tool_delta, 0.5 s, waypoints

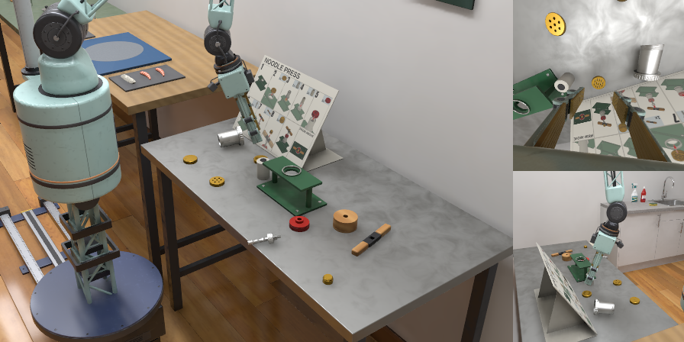R -13 912 1852, 33 94 2, -7 0 100, 74. Camera 1030, 0 50 87, 100 1 0

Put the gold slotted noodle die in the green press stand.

R509498575500494500500
